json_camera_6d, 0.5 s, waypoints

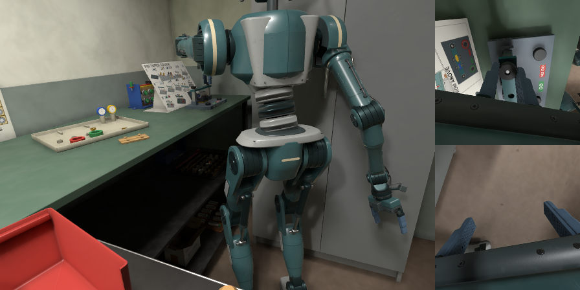R 697 322 1026, 31 95 10, 22 3 -98, 110. L -57 -365 1474, 5 94 34, 74 20 -65, 26. Base. Camera 1181, -5 -94 -34
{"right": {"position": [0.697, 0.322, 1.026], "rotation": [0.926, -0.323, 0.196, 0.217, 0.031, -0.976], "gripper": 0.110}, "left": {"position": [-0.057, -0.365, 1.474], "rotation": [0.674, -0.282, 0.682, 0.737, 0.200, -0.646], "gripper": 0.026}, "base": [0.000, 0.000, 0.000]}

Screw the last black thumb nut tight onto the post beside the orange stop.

{"right": {"position": [0.697, 0.322, 1.027], "rotation": [0.926, -0.323, 0.195, 0.217, 0.031, -0.976], "gripper": 0.110}, "left": {"position": [-0.056, -0.365, 1.474], "rotation": [0.994, -0.015, -0.106, -0.095, 0.342, -0.935], "gripper": 0.018}, "base": [0.000, 0.000, 0.000]}
